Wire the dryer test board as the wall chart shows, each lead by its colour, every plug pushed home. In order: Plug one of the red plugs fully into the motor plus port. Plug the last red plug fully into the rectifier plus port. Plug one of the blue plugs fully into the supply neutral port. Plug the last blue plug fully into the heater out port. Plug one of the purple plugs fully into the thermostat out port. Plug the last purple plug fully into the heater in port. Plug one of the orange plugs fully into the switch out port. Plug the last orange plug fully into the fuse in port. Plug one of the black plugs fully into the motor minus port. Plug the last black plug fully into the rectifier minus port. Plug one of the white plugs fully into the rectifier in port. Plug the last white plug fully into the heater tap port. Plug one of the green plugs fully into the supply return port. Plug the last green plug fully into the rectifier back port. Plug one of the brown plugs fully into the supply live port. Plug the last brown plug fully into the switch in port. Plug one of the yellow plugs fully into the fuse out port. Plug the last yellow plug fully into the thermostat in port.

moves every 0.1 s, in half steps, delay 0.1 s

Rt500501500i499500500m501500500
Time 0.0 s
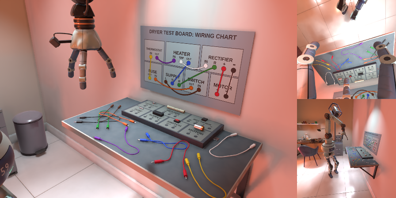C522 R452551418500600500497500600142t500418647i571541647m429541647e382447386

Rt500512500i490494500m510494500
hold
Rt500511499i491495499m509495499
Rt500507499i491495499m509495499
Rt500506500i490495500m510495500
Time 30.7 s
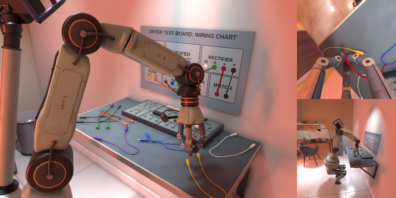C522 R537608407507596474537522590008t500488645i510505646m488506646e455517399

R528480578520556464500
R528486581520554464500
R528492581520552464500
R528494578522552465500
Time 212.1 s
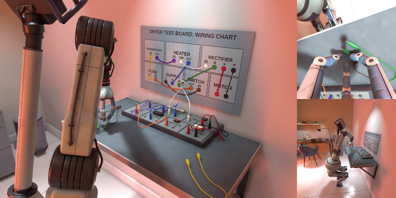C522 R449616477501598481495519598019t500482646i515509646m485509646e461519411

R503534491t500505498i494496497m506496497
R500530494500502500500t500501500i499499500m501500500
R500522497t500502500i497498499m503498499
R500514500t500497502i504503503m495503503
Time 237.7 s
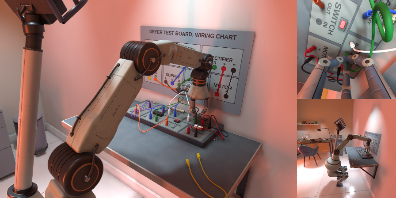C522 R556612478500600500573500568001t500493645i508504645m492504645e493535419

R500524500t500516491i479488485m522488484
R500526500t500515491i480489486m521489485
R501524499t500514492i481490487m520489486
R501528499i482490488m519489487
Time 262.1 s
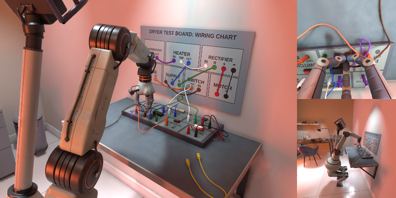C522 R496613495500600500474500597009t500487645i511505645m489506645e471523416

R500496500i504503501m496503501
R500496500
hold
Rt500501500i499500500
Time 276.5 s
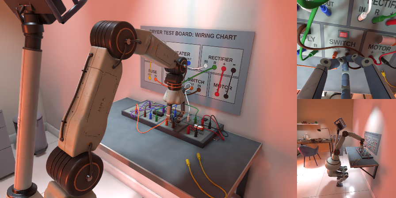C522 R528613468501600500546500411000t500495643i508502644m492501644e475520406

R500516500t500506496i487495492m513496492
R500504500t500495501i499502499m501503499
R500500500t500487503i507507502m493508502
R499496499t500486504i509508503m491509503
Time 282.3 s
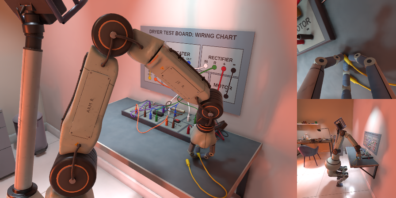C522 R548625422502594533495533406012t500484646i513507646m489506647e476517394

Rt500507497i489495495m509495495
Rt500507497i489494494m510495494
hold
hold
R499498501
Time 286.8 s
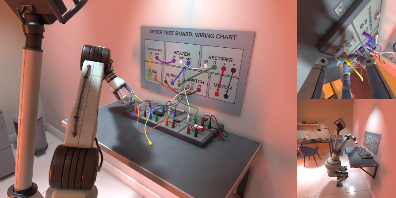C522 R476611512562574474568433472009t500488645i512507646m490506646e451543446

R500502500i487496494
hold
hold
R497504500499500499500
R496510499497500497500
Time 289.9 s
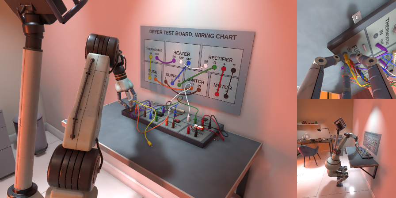C522 R476615511526596491594473481020t500483646i515510647m484510646e462532433

R504486498509488531500
R506490500506492525500
R503494500505496518500i501499500
R500496500503498508500
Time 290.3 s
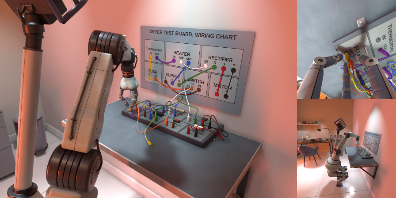C522 R477612511506600498599494488020t500482646i515510647m484510646e466529428

R500498500
hold
hold
R500498500t500504500i496498500m503497500
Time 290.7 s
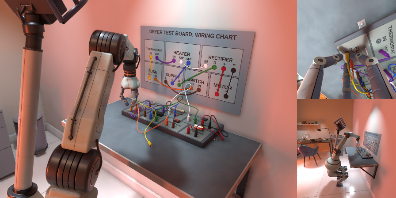C522 R477612511500600500599500489021t500482646i516509647m484510646e467529427

hold
R499498499i495498500m504497500
Rt500504500i495498500m504498500
R500500500t500504500i496498500m504498500
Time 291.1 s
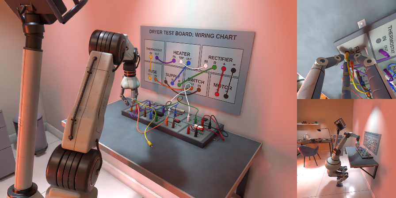C522 R476611511500600500599500489013t500486646i512507647m487507646e467529427

R500502500
R500506500t500506497i491494495m509495495
R500510500t500514492i481489487m519489487
R500514500t500518490i476486482m524487483
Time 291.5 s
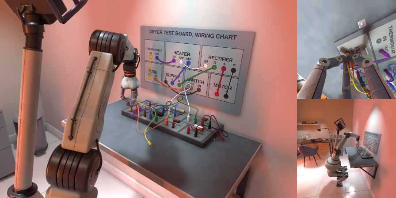C522 R476612511500600500599500489005t500490646i509505646m491505646e467529427

R500518500t500513493i479490486m521490487
R500524500t500513492i478489484m522490485
R500524500i478489485m521490486
R499524499t500511493i480490486m520491487
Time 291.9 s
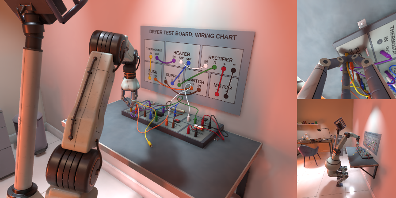C522 R477614511501600501599500489000t500493644i508503645m492503645e467529427

R499526499t500511494i480491488m519491488
Ri480490487m520491487
R499524499
R499512499t500506496i486494491m514494491
R499502499t500496500i498501498m502501498
R499498499t500489502i507506501m493506501
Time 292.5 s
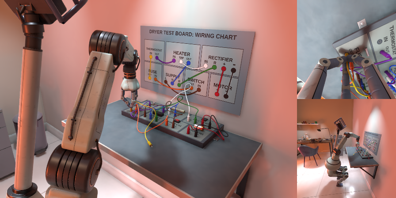C522 R477614511501600501599499489000t500493644i508503645m492502645e467529427

R499496499t500488503i508507502m492508502
R500494500i509507502m491508503
R500494500t500497501i505504501m496504501
Ri501501500m499501500
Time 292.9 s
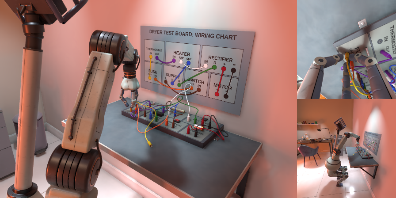C522 R476613511500600500599500489017t500483646i514508646m486508646e467529427

hold
Rm500499500
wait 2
R500496500
R501488499
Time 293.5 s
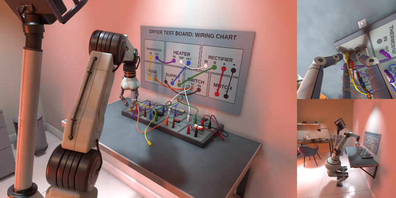C522 R476612511500600500599500489022t500481646i516510646m483509646e467529427

R501470499
R501450496500498500500
R504426484499490501500
R510412466497478503500
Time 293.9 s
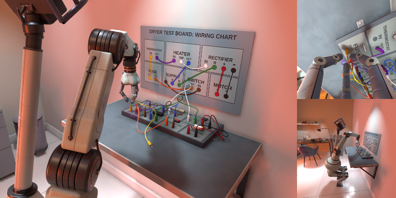C522 R477604510500600500600500491022t500481646i516510646m483509646e466528425

R518432437496454504500
R523466414493428504500
R527492404492416506500
R531508403492414506500
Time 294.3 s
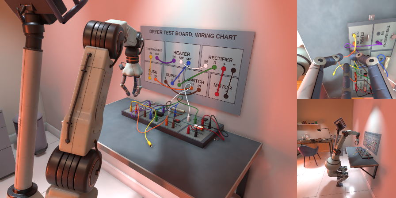C522 R480592498498600497597502524022t500481646i516510646m483509646e466521414

R534516403490412507500
R534522406489414506500
R536526407490414505500
R537526408492414506500
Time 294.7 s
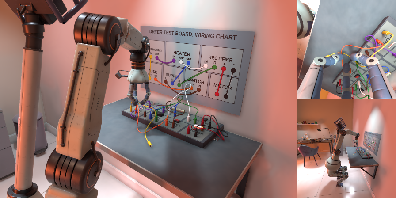C522 R488596474499599489556510582022t500481646i516510646m483509646e466516401

R539528410492414506500
R537532411490414505500
R533540416490416505500
R528548427492426506500
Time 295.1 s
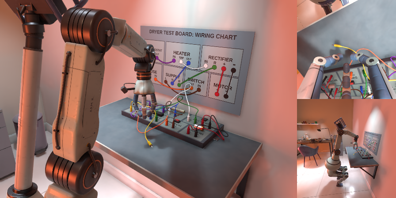C522 R496601456503599485502515599022t500481646i516510646m483509646e462513390

R519550454494452503500
R509548479497476500500
R504534493
R500518497
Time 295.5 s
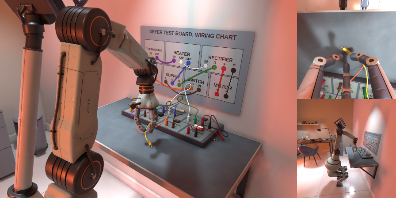C522 R500613445507598482464519591022t500481646i516510646m483509646e460512387

R499508499
hold
hold
hold
R501506499t500502499i498499499m503499499
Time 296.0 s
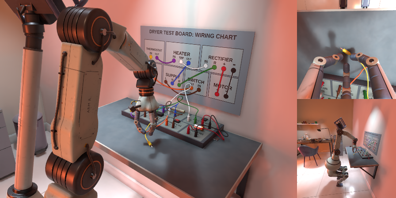C522 R500614445507598482464519591022t500481646i516510646m483509646e461513387

R503514497t500505498i494496497m507496497
R504524496500502500500t500501499i498499499m502499499
R504534496t500503499i496497498m504497498
R504534496500502500500t500505498i493496497m506496497
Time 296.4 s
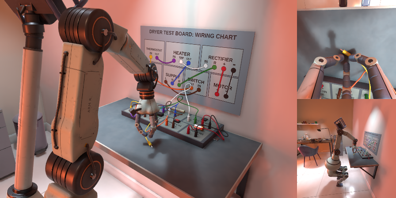C522 R501618444507598482465519592014t500484645i513507645m487507645e461513389

R503528497t500507497m507496496
R501520499t500496502i505503503m496503503
R501516499t500495503i507504504
R499512499m493504504
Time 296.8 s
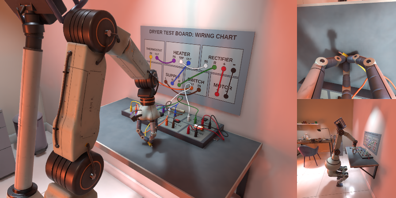C522 R501624444507598482465519592008t500486645i510506644m490506644e463513392

R500508500
R501506499497500500500t500499501
R501506496496500499500
R501506496496500499500t500498501
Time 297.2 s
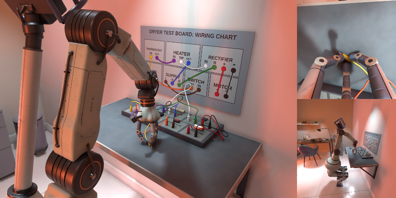C522 R502625443507598481465520592017t500485646i515508646m485508647e464514393

R501506496496500499500t500496502
R500506497494500497500
Rt500495502
R500504497497500500500t500496502
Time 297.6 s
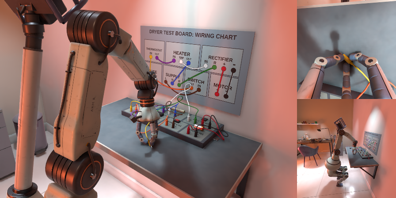C522 R502625443509597477466525591017t500484646i515508646m485508647e464514394

R500504497497500500500t500498501i496498500m504498500
R500504500494500497500t500499501
R500504500491500497500i496498500m504498500
R501506499489500497500i500500499m505497500
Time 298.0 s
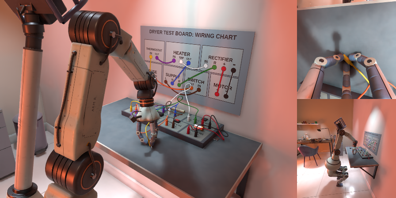C522 R502625442510596474466528590014t500484646i513508647m488507647e465515395

R500506497487500496500t500501500i498499499m502499499
R500506497t500504498i494496497m505497497
Rt500506497i490494495m507496495
Rt500506497i490494495m509496495
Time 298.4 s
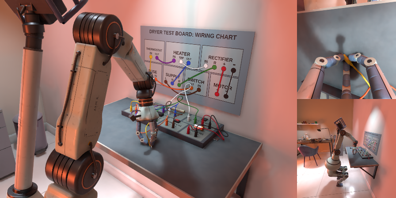C522 R502626442512594468466534588012t500485646i513507646m489506646e466516398

Rt500506498i489494495m509495495
Rt500506498m510495495
R501498499
R501492499
R500474500
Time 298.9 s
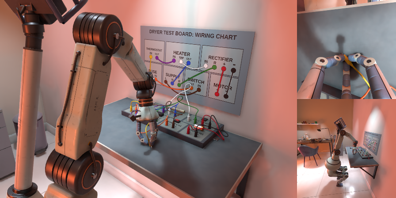C522 R502626442512594468466535588010t500486645i512507646m489506646e466516398

R500452506501502499500
R499426518504510496500i489495494m511497494
R497406533510518493500
R494396544518528487500
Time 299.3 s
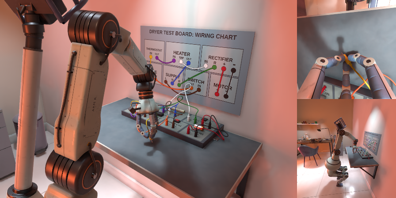C522 R502615444512594469470534589009t500487645i512506646m489505646e464514394

R493394551524538484500
R493394554528544482500m511497495
R493394554528546482500
R490396551526544481500
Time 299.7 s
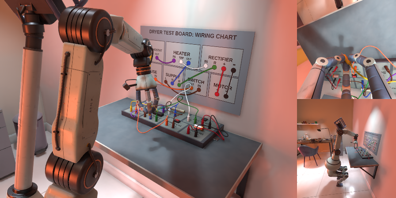C522 R501592455516597481498520598009t500487645i512506646m490505646e461513387

R490396554526544481500
R492404553526542484500i488496494m512498494
R492418553524538484500
R492440555521532484500
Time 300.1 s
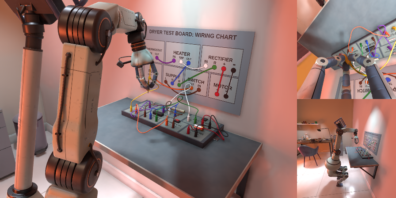C522 R499572465524597492527501596009t500487645i512506646m490505646e462513386

R493468557518528487500
R495500561518526490500
R493528565519528488500
R492550572522532485500
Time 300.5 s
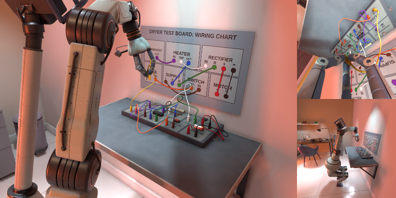C522 R497562479534594500551481584009t500487645i512506646m490506646e463514393

R494566579524538484500
R492574584525540482500
R491578588528542482500t500504498
R491578588529542481500i488496494
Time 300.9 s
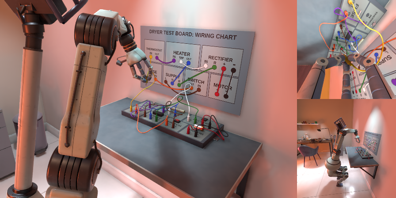C522 R496575496546589505568462562009t500487645i512506646m490506646e463518406

R493576589529542481500
R491572594529542481500
R491568594526540481500
R494574579524534484500
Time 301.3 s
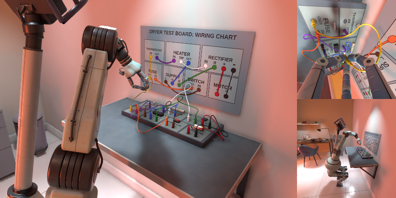C522 R495589513558582505576444533009t500487645i512506646m490506646e461528427

R495582561518528487500t500503498
R497572535511516491500m512498494
R498556514506506497500t500505497i489494494m511494494
R500532503
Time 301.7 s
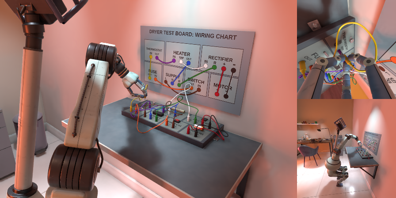C522 R494607529567574501574433504009t500487645i512506646m490506646e457542444

R500520500t500505498
R500508500
hold
hold
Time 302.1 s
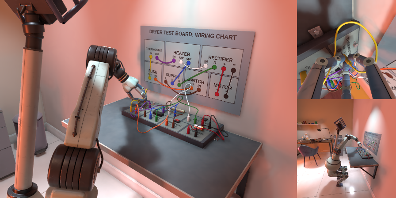C522 R494612530567574502574433503008t500488645i512505646m490504646e457543445

R500500500
hold
R499504501
R497508503499500501500
R497508503499500504500
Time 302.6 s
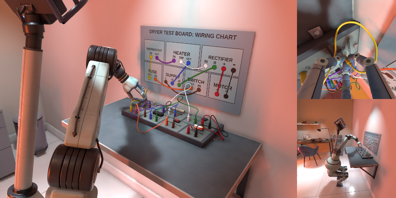C522 R494612530567574502574433503008t500488645i512505646m490504646e457543445

R499508501
R503508497499500501500
R507510496
R506508497
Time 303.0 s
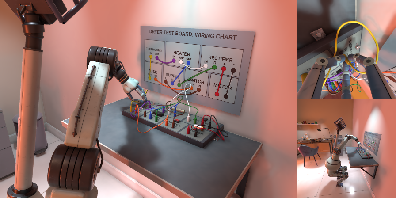C522 R493614530566575501575434504008t500488645i512505646m490504646e458544446

R501508501
R500510503
R500512500
R500514500
